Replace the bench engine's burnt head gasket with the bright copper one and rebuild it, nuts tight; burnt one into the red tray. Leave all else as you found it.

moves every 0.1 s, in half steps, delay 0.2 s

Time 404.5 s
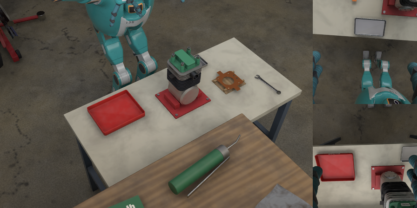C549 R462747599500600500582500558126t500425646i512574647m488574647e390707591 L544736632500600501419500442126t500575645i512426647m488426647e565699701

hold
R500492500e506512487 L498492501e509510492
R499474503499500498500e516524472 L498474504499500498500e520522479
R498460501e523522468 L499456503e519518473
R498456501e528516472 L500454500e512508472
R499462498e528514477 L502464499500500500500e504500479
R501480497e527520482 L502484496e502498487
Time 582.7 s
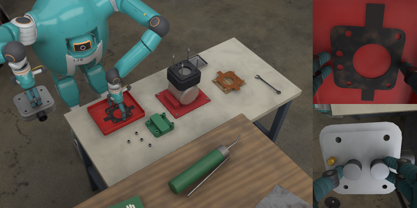C549 R384750474498600505556505418056t500462645i512536647m488535647e318716495 L451839535500600501556501417102t500560645i512442647m488442647e501738571

hold
L500488500t500498500i500501500m500501500
L500472500t500491502i500506501m500506501
L501452502t500498501i500502500m500501500
L499436503500498500500t500491501i500507501m500507501
L497412499t500502499i500500499m500500499
L494392497t500498500i500503500m500503500e504430519
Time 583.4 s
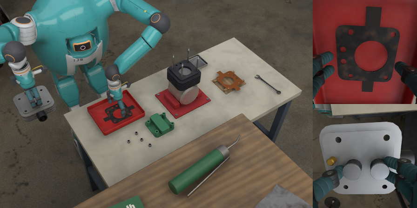C549 R384750474498600505556505418056t500462645i512536647m488535647e318716495 L451831535500600501556501417094t500555646i512445647m488444647e502734572

L487380494t500504499i500498499m500498499e497424518
L483374491i500498500e491428517
L482374489e489432518
L482374489
L481372488500498500500
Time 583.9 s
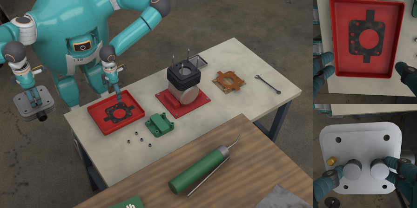C549 R384751474497600505556505418056t500462645i512536647m488535647e318716495 L448801533500600501556501417094t500556646i512445647m488445647e503716576

L482376489
L485390490
L486406492
L490434494
L494456497
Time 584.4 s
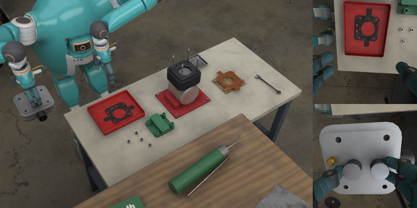C549 R383750474498600505556505418056t500462645i512536647m488535647e318716495 L444769530500600501557501418095t500557645i512445647m488445646e498701581

L497478499
hold
hold
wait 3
B501503500
B502507500
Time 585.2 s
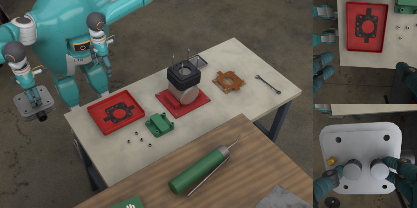C549 R384750474498600505556505418056t500462645i512536647m488535647e318717495 L443761529500600501557501418095t500557645i512445647m488445646e496697581

B502510500
B503513500
B504517500
B505520500
B506522500
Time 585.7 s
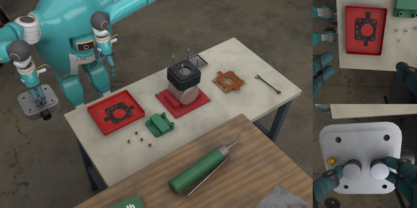C549 R388750476498600505556505418056t500462645i512536647m488535647e322717497 L447761531500600501557501418095t500557645i512445647m488445646e499697583

B506525500
B507528500
B508530500
B508532500
B508534500
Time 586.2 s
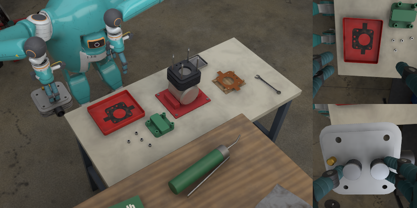C549 R401750481498600505556505418056t500462645i512536647m488535647e334717502 L460761536500600501557501418095t500557645i512445647m488445646e511697587

B509536500
B509537500
B509538500
B510539501
B510540501
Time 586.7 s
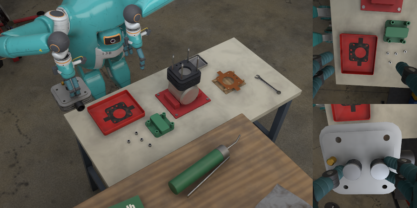C549 R419750488498600505556505418056t500462645i512536647m488535647e352716508 L478761543500600501557501418095t500557645i512445647m488445646e529697594

B510540500
B510539500
B510539500
B509538500
B509537500
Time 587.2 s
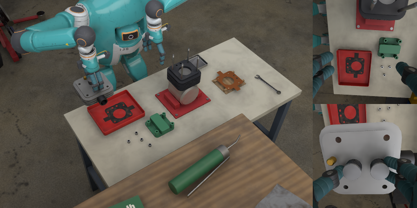C549 R440750496497600505556505418056t500462645i512536647m488535647e373717516 L499761551500600501557501418095t500557645i512445647m488445646e550697602

B509536500
B509535500
B508533500
B507530500
B507528500
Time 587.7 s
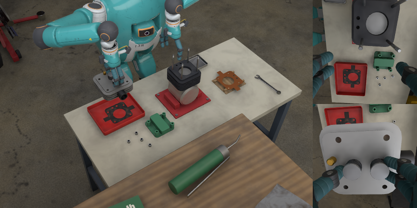C549 R459750503497600505556505418056t500462645i512536647m488535647e392716524 L518761558500600501557501418095t500557645i512445647m488445646e569697610

B506526500
B506523500
B505520500
B504517500
B503514500
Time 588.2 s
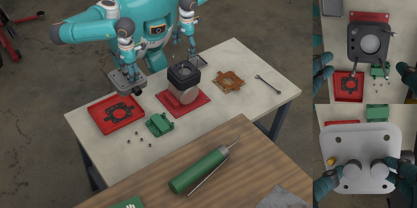C549 R472750509497600505556505418056t500462645i512536647m488535647e406717529 L531761564500600501557501418095t500557645i512445647m488445646e583697616

B503511500
B502507500
B501504500
hold
hold
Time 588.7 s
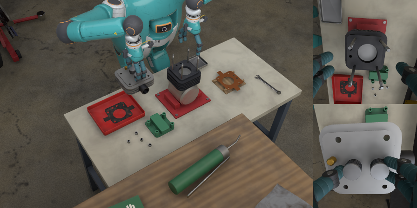C549 R478750511497600505556505418056t500462645i512536647m488535647e413716532 L537761566500600501557501418095t500557645i512445647m488445646e590697618

hold
hold
hold
L517500509500508500500
L538500518500518500500
L568500530500528500500
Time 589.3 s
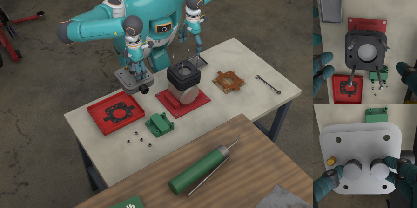C549 R478750511497600505556505418056t500462645i512536647m488535647e413717532 L537761566500600501557501418095t500557645i512445647m488445646e590697618

L590498541500540500500
L608498548498548501500
L620502553498554501500
L623516554500560500500e564534595
L617536551501564497500e553534592
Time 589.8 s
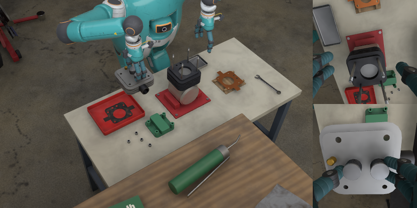C549 R478750511498600505556505418056t500462645i512536647m488535647e413717532 L560761576500600500526501403095t500557645i512445647m488445646e608704637

L598568543499564498500
L579596533500564500500
L560618528500562500500
L547622522499560498500
L539626517499558498500e515550514
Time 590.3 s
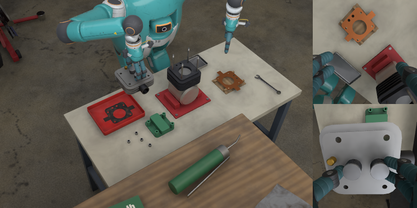C549 R478750511498600505556505418056t500462645i512536647m488535647e413717532 L584775587499600501474500403095t500557645i512445647m488445646e618714654

L533626513499556498500e512546509
L524616509499550498500
L514604508500544500500
L505578504498534501500
L501548502497522499500
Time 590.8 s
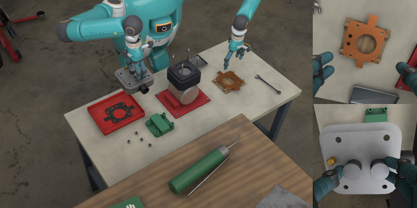C549 R478750511498600504556505418056t500462645i512536647m488535647e413716532 L595808591500600501429500429095t500557645i512445647m488445646e622728657

L500522500
hold
L501498502500500500500
hold
hold
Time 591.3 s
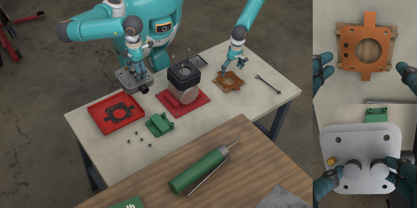C549 R478750511498600505556505418056t500462645i512536647m488535647e413716532 L595821591500600500418500443095t500557645i512445647m488445646e623734656

L500514500499500498500
L501530502501500497500
L501544502
L501548502e499520487
L499542503499500498500e499516487
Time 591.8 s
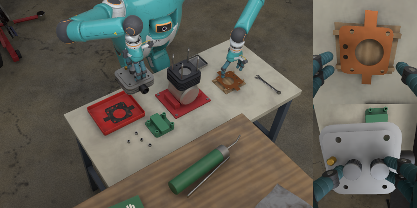C549 R478750511498600505556505418056t500462645i512536647m488535647e413716532 L595825592501600501418501443095t500557645i512445647m488445646e623736655

L500530500
L500522500
L501520502
hold
L500504500
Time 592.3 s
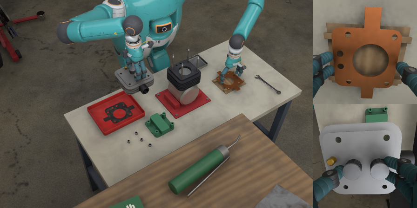C549 R478750511498600505556505418056t500462645i512536647m488535647e413717532 L595835592502600500418502443095t500557645i512445647m488445646e623741652

hold
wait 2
L499502503
L499504503
L501504502
L500504500t500494500i500504500m500505500
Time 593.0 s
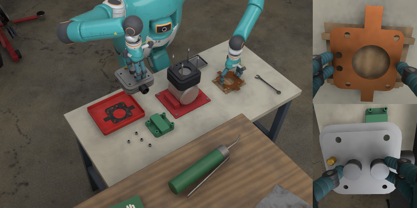C549 R478750511497600505556505418056t500462645i512536647m488535647e413717532 L595835592502600500418502443095t500557645i512445647m488445646e623742652

L500504500t500493500
Li500505500m500506500
Lt500496500i500505500m500506500
Li500505500m500501500
L501504502i500505500
Lt500497500i500501500
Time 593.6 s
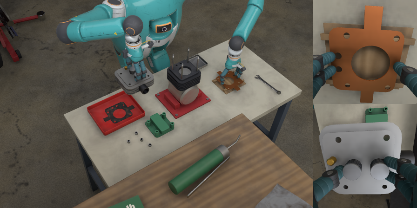C549 R478750511498600505556505418056t500462645i512536647m488535647e413717532 L595836591502600500418502443087t500552645i512448646m488448646e622742651

L499504503t500496500
hold
Lt500496500i500501500
L501506502
hold
Lt500492501i500508501m500509501
L502504503t500482500i500516501m500517501
Lt500473497i500523499m500524499
Lm500523499
Lt500472497
hold
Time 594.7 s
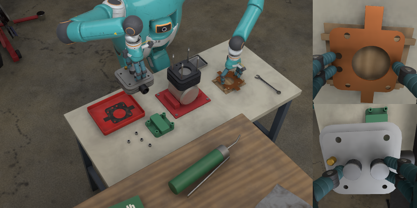C549 R478750511498600505556505418056t500462645i512536647m488535647e413717532 L596836591502600500418502443085t500551645i512449647m488449646e623742651

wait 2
L498488501
L498474501
L500454500
L498438501501498502500
L492418498501490502500
L484404496500480500500
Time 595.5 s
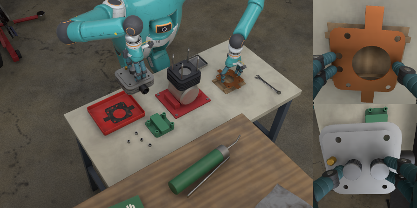C549 R478750511497600505556505418056t500462645i512536647m488535647e413717532 L595831591502600500418502443085t500551645i512449647m488449647e623740653

L472388488500464500500e493448495
L462378485500452500500e489440488
L456372484500446500500e485442481
L455370482500444500500e481438479
L455374482501444502500
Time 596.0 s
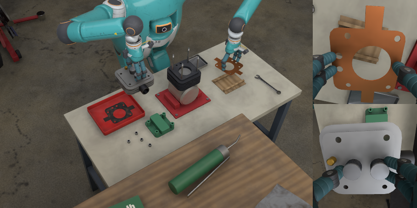C549 R478750511498600505556505418056t500462645i512536647m488535647e413717532 L589800588502600501438501421085t500551645i512449647m488449647e621724653

L454372480500444500500
L440386477500442500500
L424398468500438500500
L403428459501438502500e447448427
L387458452500438500500e433454412
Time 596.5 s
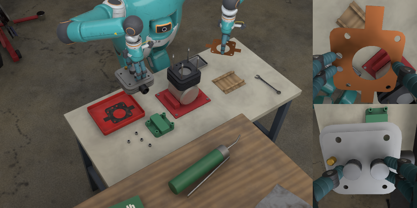C549 R478750511497600505556505418056t500462645i512536647m488535647e413717532 L574768582501600501487501401085t500551645i512449647m488449647e613708643

L380482447500442500500e425462409
L378494448500444500500e420472412
L390502453500450500500e422480425
L409502462498460501500e429484441
L438510473498472501500
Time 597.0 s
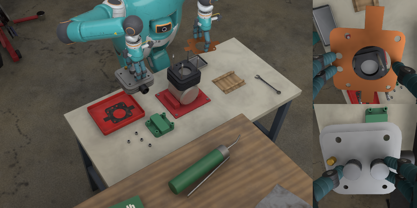C549 R478750511497600505556505418056t500462645i512536647m488535647e413717532 L547760570501600502536502407085t500551645i512449647m488449647e597700624

L464522486498482501500
L483526494
L495526499
L500518500
hold
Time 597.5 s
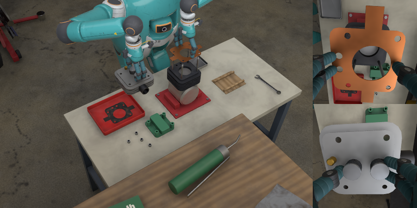C549 R478750511497600505556505418056t500462645i512536647m488535647e413717532 L532764563501600502557501418085t500551645i512449647m488449647e585699613

hold
hold
L499498503
L500496504
L500498504
L499504503
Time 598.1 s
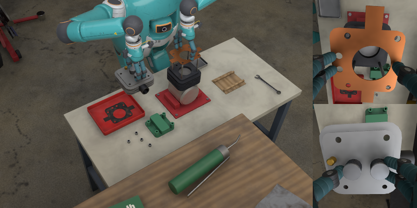C549 R478750511498600505556505418056t500462645i512536647m488535647e413716532 L531766563500600502557501418085t500551645i512449647m488449647e586700613

L499510503
L501512502
L501510502
L498510501
L498508501
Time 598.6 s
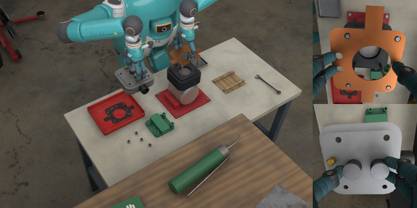C549 R478750511497600505556505418056t500462645i512536647m488535647e413716532 L531768563500600502557501418085t500551645i512449647m488449647e586701612

hold
L501500502
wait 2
L501506502
L501516502
L499524503
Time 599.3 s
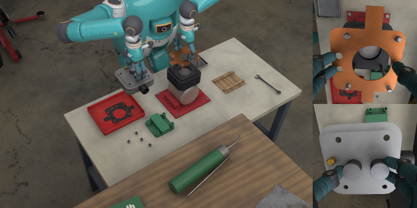C549 R478750511498600505556505418056t500462645i512536647m488535647e413716532 L531770563500600502557501418085t500551645i512449647m488449647e586702612

L498524501
L500524500
L501524502
L499524503
L499524503500500500500
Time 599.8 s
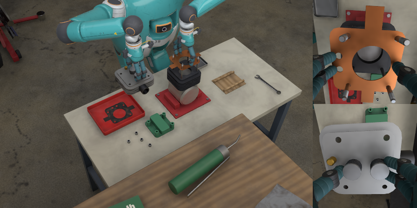C549 R478750511498600505556505418056t500462645i512536647m488535647e413716532 L531775563500600502557501418085t500551645i512449647m488449647e587704611

L501524502
L501524502
L500524500
L498524501
L499524503
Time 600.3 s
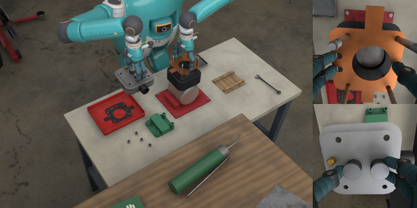C549 R478750511497600505556505418056t500462645i512536647m488535647e413716532 L531782563500600502557501418085t500551645i512449647m488449647e587708609

L501522502
L501518502
L501514502t500473497i500521499
Lt500482500i500514500m500515500
Lt500498501i500501501m500502501
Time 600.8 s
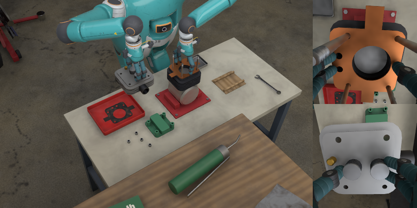C549 R478750511497600505556505418056t500462645i512536647m488535647e413716532 L531789563500600502557501418085t500551645i512449647m488449647e587711608

Lt500510500i500492500m500493500
Lt500512500i500491500m500491500
Lt500512499i500491499m500491499
Lt500508499i500496500
Lt500502499i500499500m500499500
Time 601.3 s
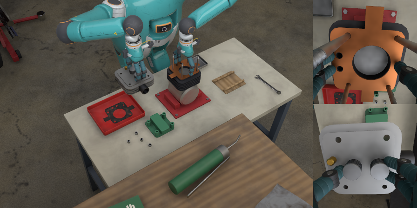C549 R478750511498600505556505418056t500462645i512536647m488535647e413716532 L531790563500600502557501418096t500557646i512444647m488445647e587711607

L498500501t500498500
hold
hold
hold
L501488502
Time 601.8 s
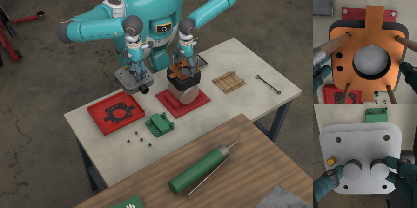C549 R478750511497600505556505418056t500462645i512536647m488535647e413716532 L531790563501600502557501418104t500561645i512440647m488441647e587711607

L501472502
L501448502e495468512
Re502502499 L499428503
L499408503
L502408503e494458522
L500414500
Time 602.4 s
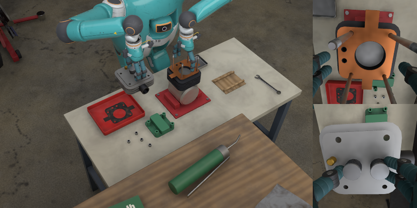C549 R478750511498600504557505418056t500462645i512536647m488535647e413716532 L531779563501600501557501418103t500561645i512440647m488441647e587706610

L499448503
L499476503
hold
hold
hold
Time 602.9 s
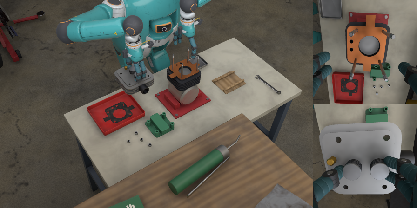C549 R478750511497600505556505418056t500462645i512536647m488535647e413717532 L531762563500600502557501418103t500561645i512440647m488441647e585698614

R509490511 L515494510500510500500
R519490521 L534486520500524500500
R533490534 L561476534500542500500
R545490546 L582472547498558501500
R555492556 L603478559498572501500
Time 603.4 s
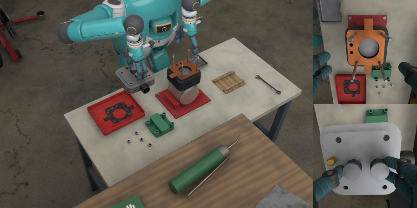C549 R480750513498600505556505418056t500462645i512536647m488535647e414716532 L535761565501600502550501413103t500561645i512440647m488441647e588698616

R562490564 L616488565500578500500
R566490566 L619494568500582500500e576530600
R567490568 L619498568500582500500e565530606
R565492569e560486488 L619500568500582500500e554532605
R564490567e562484492 L616500565500582500500e542530605
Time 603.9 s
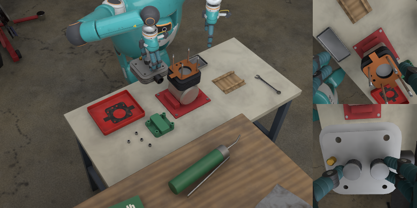C549 R496750529497600504556505418056t500462645i512536647m488535647e429715527 L565756582500600500480500402103t500561645i512440647m488441647e612706644

R566490566e570484494 L607500561499574498500
R566492566502500499500e576490496 L592502551499564498500
R566490566e576488500 L568500537500548500500
R563490565e573482507 L542498524500532500500
R557492555500500500500e569486509 L521500513501516497500
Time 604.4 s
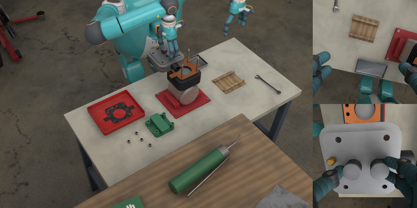C549 R512750546497600505556505418056t500462645i512536647m488535647e444713525 L591756596500600500427500432103t500561645i512440647m488441647e619712665

R551492545e562488511
R549490529e553490511
R545494518e543494510
R535494510
R524500505 L498498501
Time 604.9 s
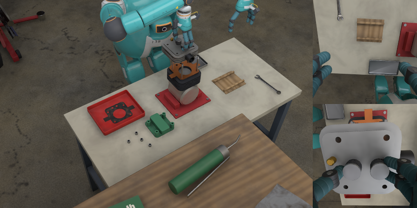C549 R527750559498600504556505418056t500462645i512536647m488535647e462710528 L597756600500600500418500443103t500561645i512440647m488441647e619713670

R511506503
R503508501
R498502501
hold
hold
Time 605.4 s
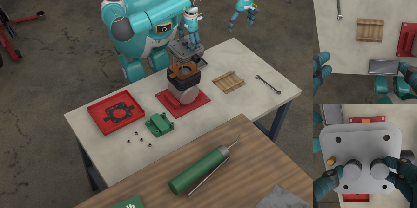C549 R533753561498600504556505418056t500462645i512536647m488535647e467711529 L597756600500600500418500443103t500561645i512440647m488441647e619713670

hold
hold
R499490498
R499492498
R499496498
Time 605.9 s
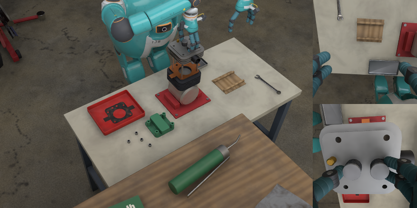C549 R533753561498600504556505418056t500462645i512536647m488535647e467711528 L597756599500600500418500443103t500561645i512440647m488441647e619713670

R498500501
R498502501
R500504500
R500504500502500499500
R501502502
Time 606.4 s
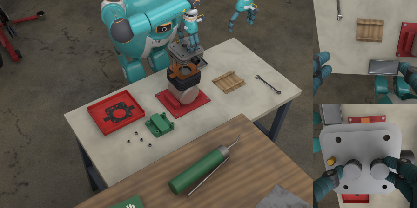C549 R533755560498600504557505418056t500462645i512536647m488535647e467712528 L597756599500600500418500443103t500561645i512440647m488441647e619713670

R499502503
R499502503
R498502501
R500502500
R500502500
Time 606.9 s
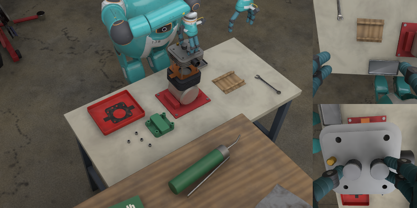C549 R533758560498600505557505418056t500462645i512536647m488535647e466713527 L597756599500600500418500443103t500561645i512440647m488441647e619713670

R500502500
R501502502t500527494i500476493
R499502503
R498502501
R500502500
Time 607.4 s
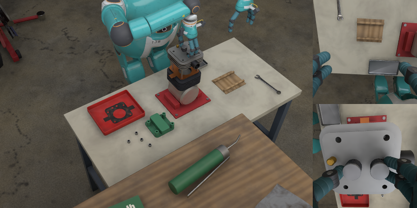C549 R533761560498600505557505418056t500462646i512536646m488535647e467715527 L597756599500600500418500443103t500561645i512440647m488441647e619713670

R500502500
R501502502
R498502501
R498502501
R500502500
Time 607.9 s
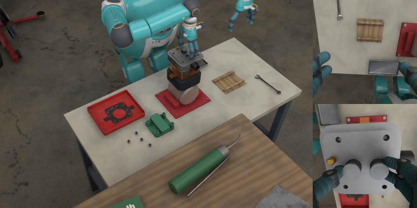C549 R533764560498600505557505418056t500462646i512536646m488535647e466716526 L597756599500600500418500443103t500561645i512440647m488441647e619713670

R501502502
R501502502
R500502500
R500504500
R498504501
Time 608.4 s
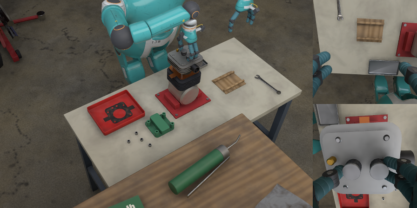C549 R533767560498600505557505418056t500462646i512536646m488535647e467718526 L597756599500600500418500443103t500561645i512440647m488441647e619713670

R498502501
R500502500
R501502502
R501502502
R500502500
